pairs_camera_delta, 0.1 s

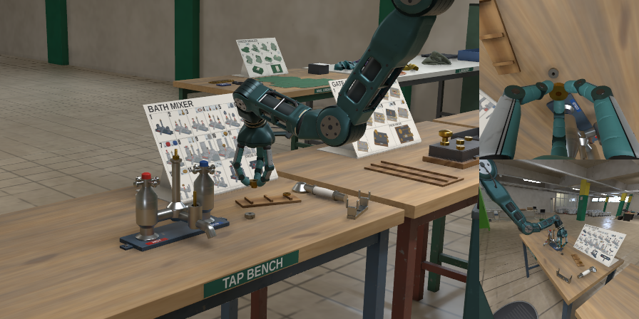R 40 52 1881, -2 97 23, -28 22 -93, 22, tips 0 -19 152, 16 9 152, -19 11 153. Base. Camera 1465, 1 -97 -24

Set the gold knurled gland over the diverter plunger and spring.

position x=-17 y=-6 z=-48 rotation rx=-0.5 ry=+0.4 rz=+0.3 grip=-15 thumb thumb_x=-1 thumb_y=+14 thumb_z=-7 index index_x=-16 index_y=-6 index_z=-8 middle middle_x=+18 middle_y=-12 middle_z=-11 | base forward=+0 left=+0 turn_left=+0.0
